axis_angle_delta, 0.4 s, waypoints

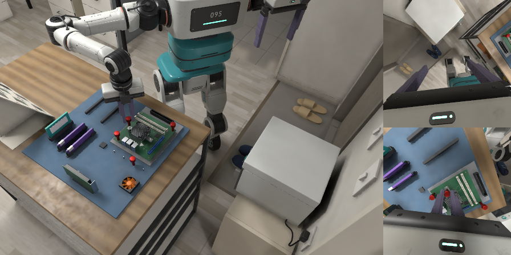R 336 -413 99, 0 0 -100, 8 100 0, 18. L 346 136 327, 0 0 -100, 0 -100 0, 128. Base. Camera 1029 -497 903, -56 28 -78, 38 92 6

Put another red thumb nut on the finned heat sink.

right position: 0.0 0.0 -0.2; rotation: 0.06 -0.57 -0.82 0.2; gripper: 0.0
left position: 0.0 0.1 0.0
base: 0.0 0.0 0.0
